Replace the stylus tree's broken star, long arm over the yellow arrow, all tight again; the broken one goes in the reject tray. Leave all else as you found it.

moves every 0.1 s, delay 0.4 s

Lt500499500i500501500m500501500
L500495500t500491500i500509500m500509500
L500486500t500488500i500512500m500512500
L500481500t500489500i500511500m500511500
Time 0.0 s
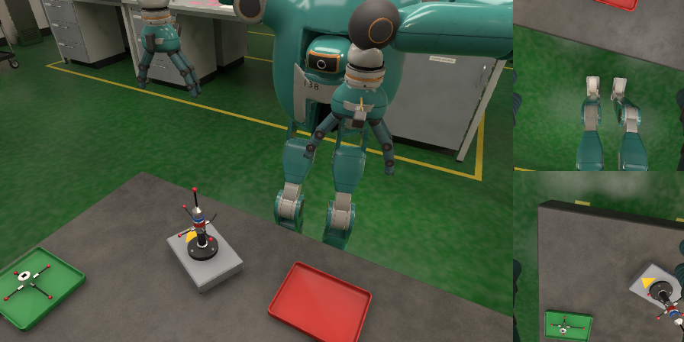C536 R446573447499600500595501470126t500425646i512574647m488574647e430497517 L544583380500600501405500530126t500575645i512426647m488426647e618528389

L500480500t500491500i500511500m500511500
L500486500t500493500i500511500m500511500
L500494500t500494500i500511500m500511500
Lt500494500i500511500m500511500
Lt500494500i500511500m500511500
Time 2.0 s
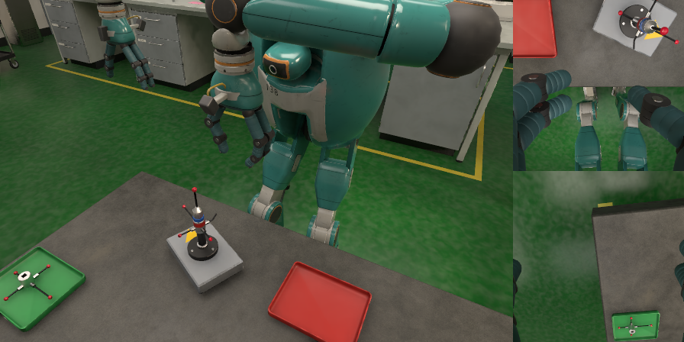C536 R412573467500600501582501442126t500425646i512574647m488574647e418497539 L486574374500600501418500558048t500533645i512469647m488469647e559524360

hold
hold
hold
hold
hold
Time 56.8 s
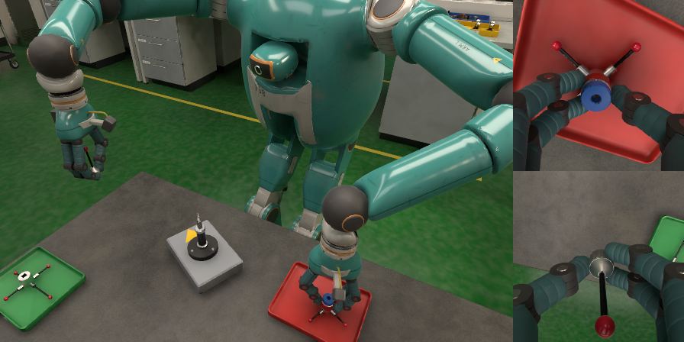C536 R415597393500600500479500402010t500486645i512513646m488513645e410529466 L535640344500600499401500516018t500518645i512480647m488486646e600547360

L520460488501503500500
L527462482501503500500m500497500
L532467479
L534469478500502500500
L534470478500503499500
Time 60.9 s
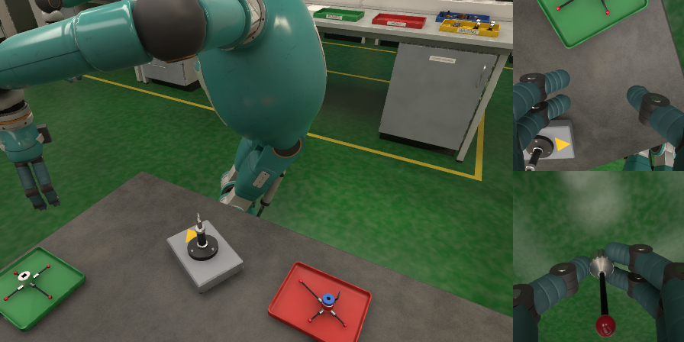C536 R344597539500600500413500451010t500486645i512513646m488513646e396529591 L391596381500600500455500589047t500533645i512469647m488469646e464520370

hold
hold
hold
hold
hold
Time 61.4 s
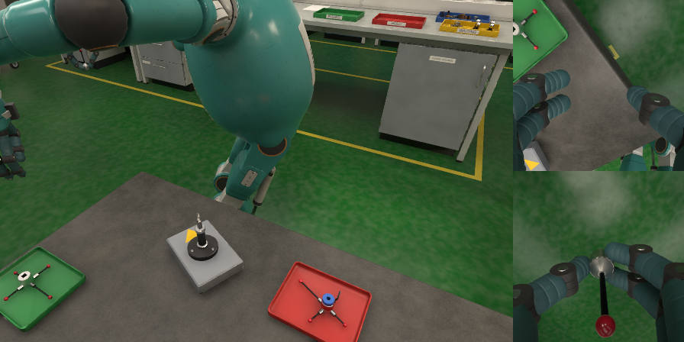C536 R343597560500600499408500462010t500486645i512513646m488513646e401529606 L373596397500600499465500594047t500533645i512469647m488469646e443520378

hold
hold
L501508490500501500500
L501517480
L501527469500502500500
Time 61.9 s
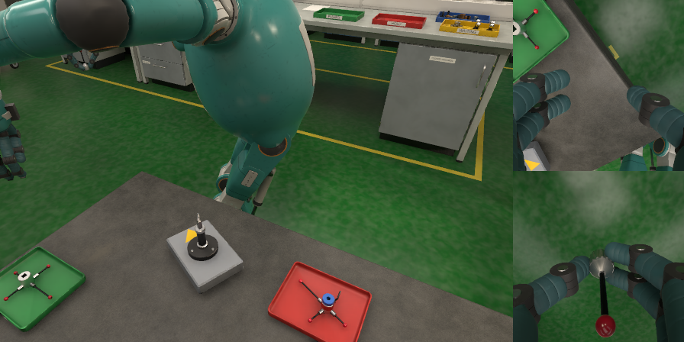C536 R344597559500600500408500461010t500486645i512513646m488513646e401529605 L373596397499600500465500594047t500533645i512469647m488469646e444520378

L501533462500503500500
L501535458500503500500
L501535458500503500500
L501535458500503500500
L501534460
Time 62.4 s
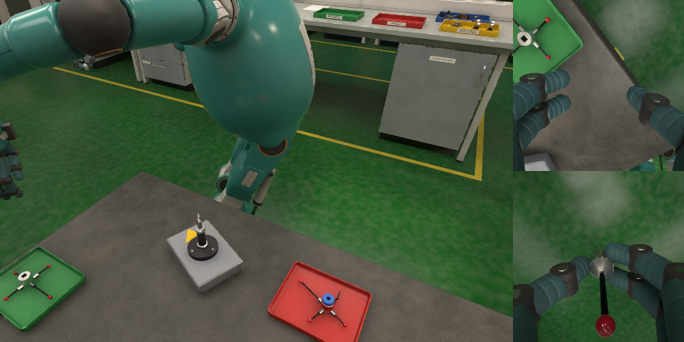C536 R344597559500600500408500461010t500486645i512513646m488513646e401529605 L374607384500600500468500595047t500533645i512469647m488469646e444523377

L502528468499502500500
L501520477
L501510488
L500503496
hold
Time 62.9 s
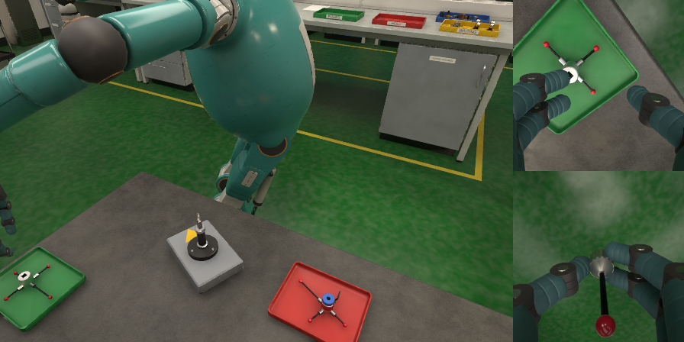C536 R344597559500600500408500461010t500486645i512513646m488513646e401529606 L374625363500600500472500596047t500533645i512469647m488469646e440534378

hold
L507506500t500496500i500504500m500504500
L513514499t500495500i500505500
L514522498t500495500i500505500m500505500
L510524498t500495500i500505500m500505500
L506522500t500498500i500502500m500501500
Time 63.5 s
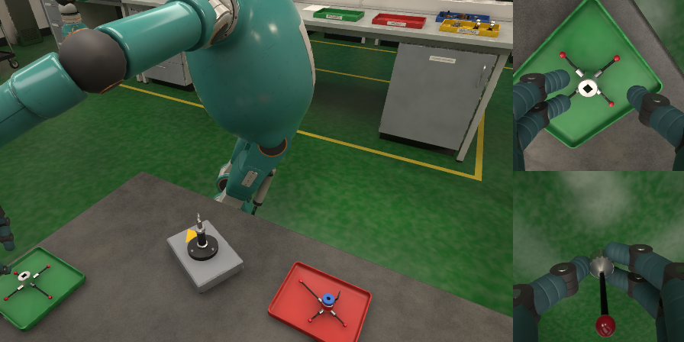C536 R344597559500600500408500461010t500486645i512513646m488513646e401529605 L374628360500600500473500596047t500533645i512469647m488469646e439536378

L502516500500501500500t500493498i500505499m500504499
L500508500t500498500i500502500m500501500
Lt500494498i500505499m500505499
Lt500502501i500499501m500500501
hold
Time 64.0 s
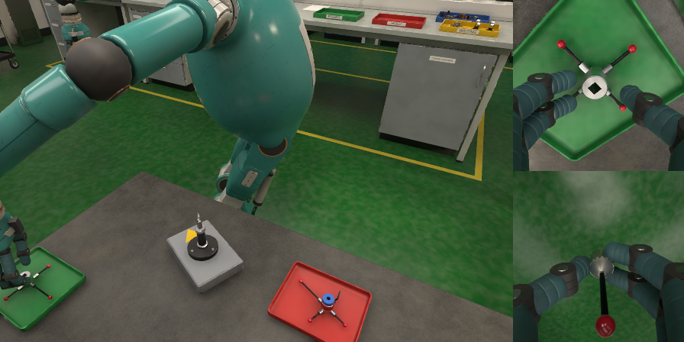C536 R344597559500600500408500461010t500486645i512513646m488513646e401529605 L380638359500600500473500596035t500526645i512475647m488474646e440540378

L500500500t500499501i500503500m500502500
Lt500496500i500505500m500505500
hold
Lt500496500i500505500m500504500
Lt500496500i500505500m500505500
Lt500496500i500505500
Lt500501500i500501500m500504500
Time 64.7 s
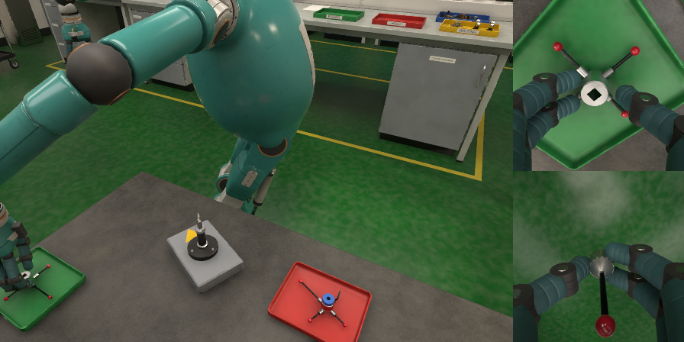C536 R344597559500600500408500461010t500486645i512513646m488513646e401529605 L380640360500600500474500596025t500521645i512480647m488479646e440541378

Lt500501500m500505500
Lt500496499i500504499m500502500
Lt500490497i500507497m500504498
Lt500491497i500506498m500503498
Lt500491497i500507498m500505498
